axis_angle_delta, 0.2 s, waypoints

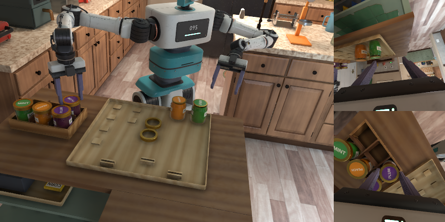R 150 -623 1006, 1 0 -100, 3 100 0, 71. L 438 -36 1047, 48 -74 -47, 84 55 0, 95. Base. Camera 1176 -938 1636, -66 52 -54, 58 81 8

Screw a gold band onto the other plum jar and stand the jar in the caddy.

right position: 0.1 0.1 0.0; rotation: -0.10 0.80 0.59 0.1; gripper: 8.0
left position: -0.1 -0.1 0.0; rotation: 0.03 -0.02 -1.00 0.9
base: 0.0 0.0 0.0
